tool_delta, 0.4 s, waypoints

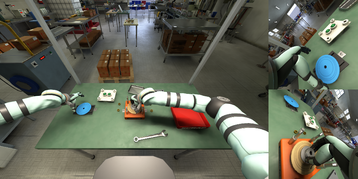R 4 523 346, 1 100 0, -61 1 79, 26, tips 13 20 104, 18 59 105, 3 58 105. L -378 515 353, 0 100 -1, 0 -1 -100, 81, tips 12 23 96, 18 -102 96, 4 -103 97. Base. Head 0 42. Camera 600, 0 73 69, 100 0 0

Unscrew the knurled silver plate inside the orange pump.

R503500500500501419485t501524492i499484495m500493498 L500500500t501501500i500500500m500500500
